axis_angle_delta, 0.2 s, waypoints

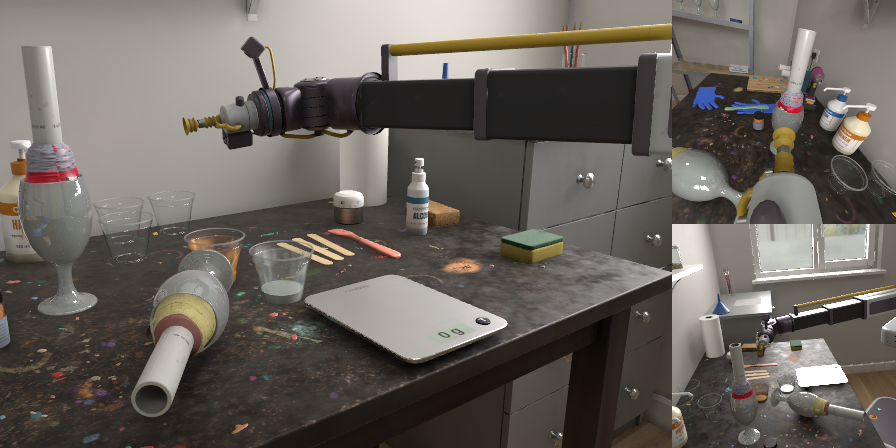R 341 833 238, -55 83 -13, 74 55 39, 40. Camera -441 509 328, 95 14 -27, 15 -99 0

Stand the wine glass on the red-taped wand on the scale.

position: -1.1 4.9 0.5; rotation: 0.79 0.60 -0.14 6.2
